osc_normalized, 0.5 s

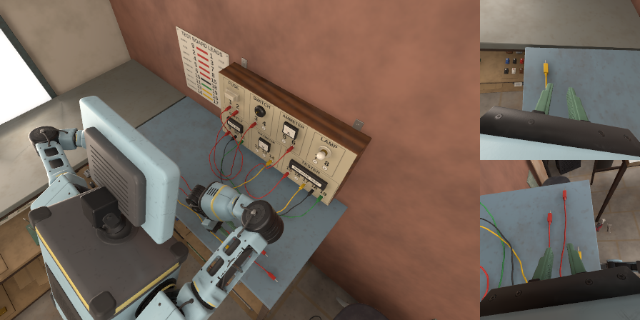R 379 -129 83, 13 -64 -75, -98 -18 -1, 28. L 381 535 84, 18 63 -75, 96 -27 0, 28. Base. Camera 113 -419 1099, 44 40 -81, 68 -74 0

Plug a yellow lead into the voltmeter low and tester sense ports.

[-0.185, 0.097, -0.146, -0.006, -0.010, -0.267, 0.49, -0.116, 0.339, -0.156, 0.000, 0.004, 0.250, 0.49, 0.000, 0.000, 0.000]
